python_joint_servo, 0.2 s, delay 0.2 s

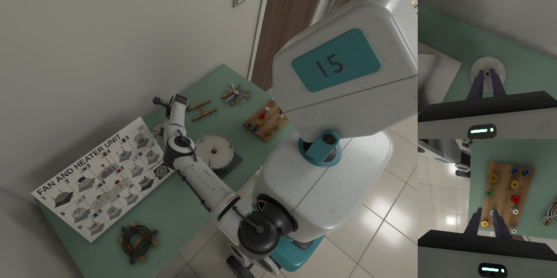R joints 90 90 -105 134 -100 79 -45, 292 -358 894, 0 0 -100, 100 0 0, 33. L joints 86 -2 -118 44 -99 64 88, 666 98 840, 35 23 -91, 55 -83 0, 21. Torso joints 392. Camera 59 388 1809, 37 -37 -85, -71 -71 0
right.servo_j([1.567, 1.572, -1.825, 2.333, -1.749, 1.386, -0.791])
right.gripper.move(0.033)
left.servo_j([1.492, -0.029, -2.060, 0.762, -1.731, 1.122, 1.531])
left.gripper.move(0.021)
torso.move(0.392)

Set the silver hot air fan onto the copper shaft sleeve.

right.servo_j([1.568, 1.572, -1.825, 2.334, -1.749, 1.386, -0.790])
left.servo_j([1.548, 0.009, -2.051, 0.859, -1.729, 1.149, 1.554])
left.gripper.move(0.000)
